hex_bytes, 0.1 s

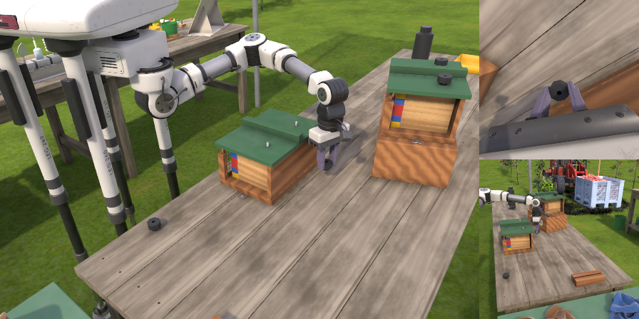R 228 601 918, 1 100 0, -86 0 -50, 33. Base. Camera 672, -3 53 85, 100 5 0

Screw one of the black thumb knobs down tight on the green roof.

7CF80A6DD8038026C1FFE800800800
